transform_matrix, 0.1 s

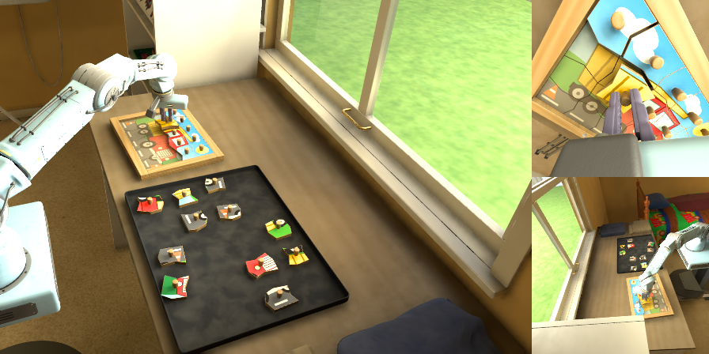R 594 505 818, 6 14 -99, 89 -46 -1, 13. Base. Camera 254 -912 1689, 37 70 -61, 91 -41 7
matrix: 0.452 0.890 0.062 0.594 0.879 -0.456 0.137 0.505 0.150 -0.007 -0.989 0.818; gripper: 0.013
base: 0.000 0.000 0.000

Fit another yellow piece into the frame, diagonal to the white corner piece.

matrix: 0.453 0.890 0.062 0.594 0.879 -0.457 0.137 0.506 0.150 -0.007 -0.989 0.818; gripper: 0.009
